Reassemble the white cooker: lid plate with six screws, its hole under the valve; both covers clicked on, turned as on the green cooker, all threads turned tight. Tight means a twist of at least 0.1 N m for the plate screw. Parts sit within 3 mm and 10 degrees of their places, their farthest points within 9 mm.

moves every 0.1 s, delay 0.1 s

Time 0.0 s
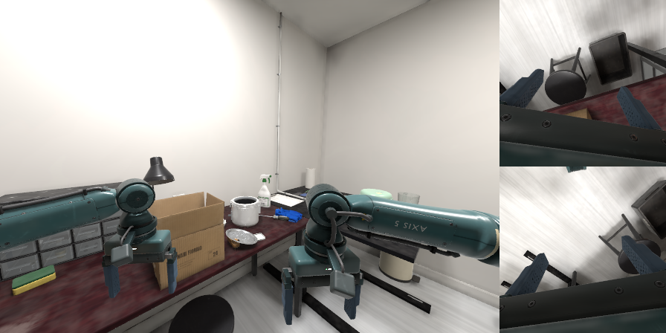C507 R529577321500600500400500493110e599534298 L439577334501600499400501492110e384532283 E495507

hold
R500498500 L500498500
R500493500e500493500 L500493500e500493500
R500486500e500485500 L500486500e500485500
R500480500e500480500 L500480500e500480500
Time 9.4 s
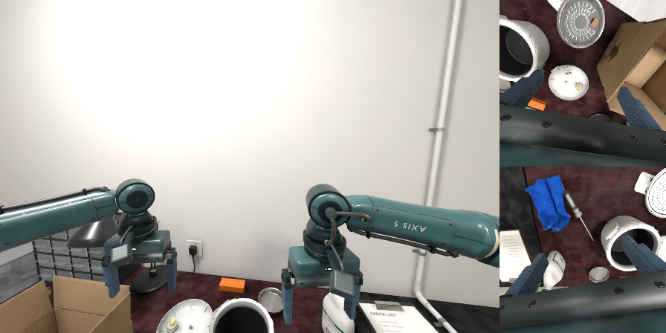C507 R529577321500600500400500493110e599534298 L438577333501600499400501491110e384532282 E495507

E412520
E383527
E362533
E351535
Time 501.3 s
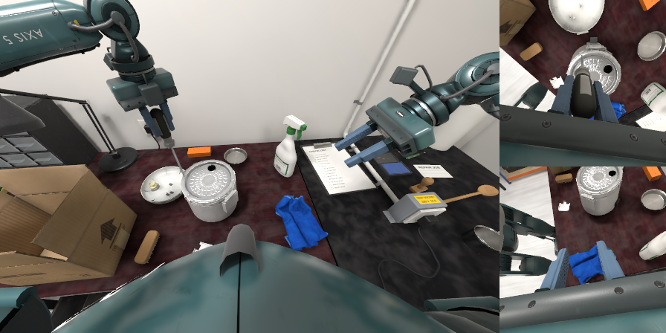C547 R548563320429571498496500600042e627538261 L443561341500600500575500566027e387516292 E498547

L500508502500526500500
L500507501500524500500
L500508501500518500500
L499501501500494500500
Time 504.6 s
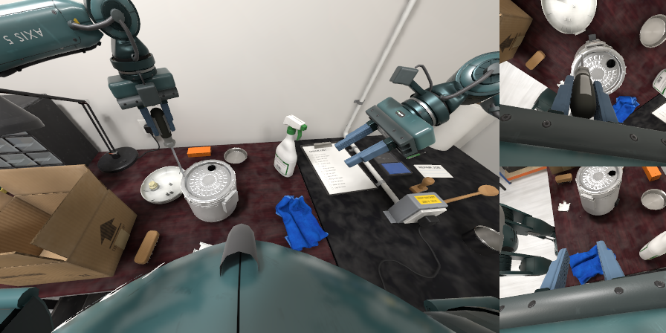C547 R548563320429571498496500600042e628538260 L444561340500600499581500558027e387517292 E498547

L500499501500449500500
L500499500501448500500e500492497
L501498498501452500500
L506497488500471500500
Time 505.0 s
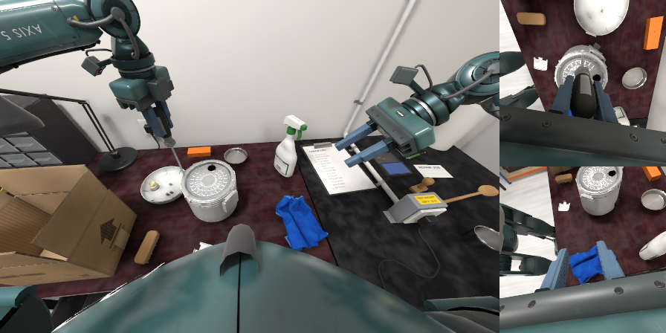C547 R548563320429571498496500600042e628538260 L444561340500600499518501598027e388514292 E498547

L511497478500490500500
L513497472
L514497471
L514497472500500500500
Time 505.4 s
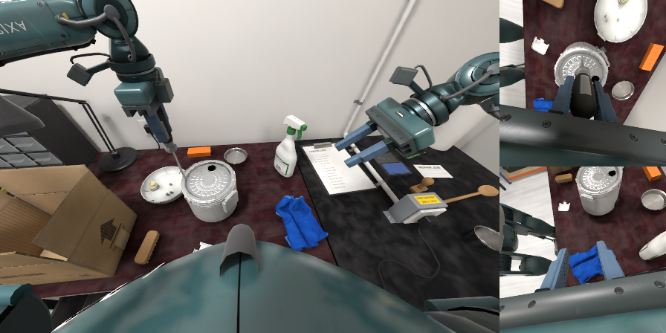C547 R548563320429571498496500600042e628538260 L448559332500600500492500600027e387512290 E498547

L513497474
L508498484
hold
hold
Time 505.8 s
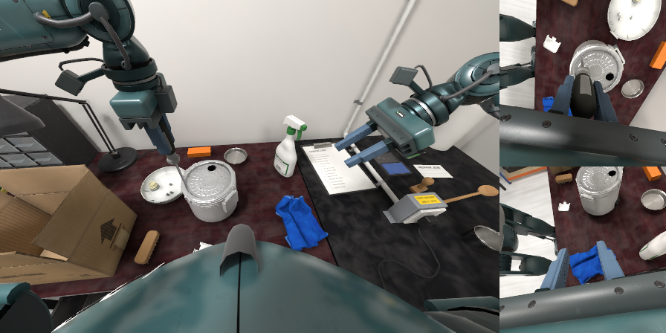C547 R548563320429571498496500600042e627538261 L452558322499600500492500600027e386511289 E498547

hold
L497503500
L494505499501500500500
L495504499
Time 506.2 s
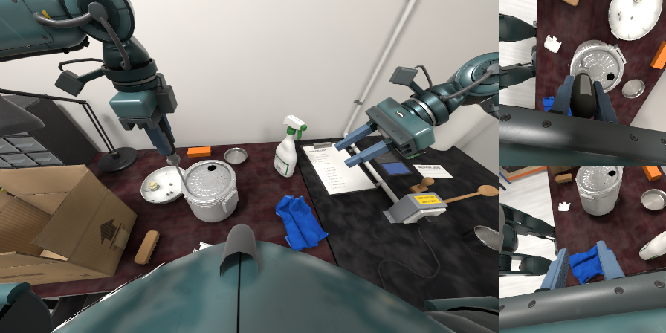C547 R548563320429571498496500600042e627538260 L452559322499600500492500600027e386511288 E498547

hold
hold
hold
hold
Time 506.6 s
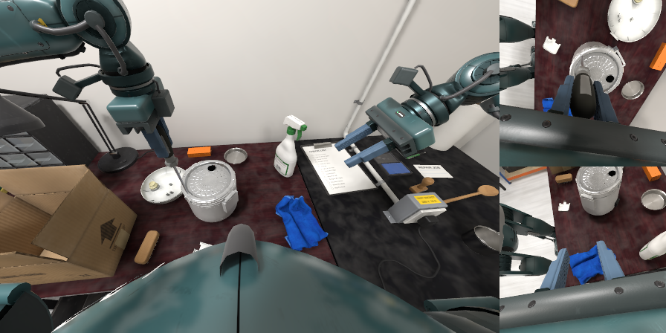C547 R548563320429571498496500600042e627538260 L451560322500600500492500600027e384512287 E498547

L500501500
L500503501
L500504500
L500503500
L500503500
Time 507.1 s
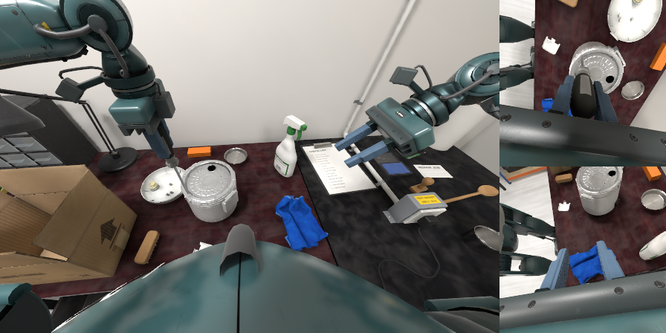C547 R548563320429571498496500600042e628538260 L451561322500600500492500600027e384512288 E498547

L500504500
L500500500
hold
hold
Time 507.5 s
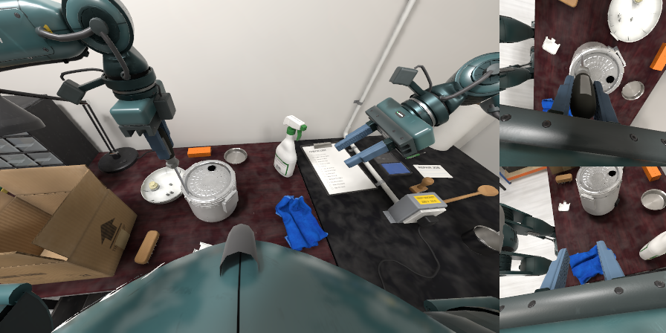C547 R548563320429571498496500600042e627538261 L451561322499600500492499600027e384513288 E498547

hold
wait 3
L500498500
L500496500
L500496499
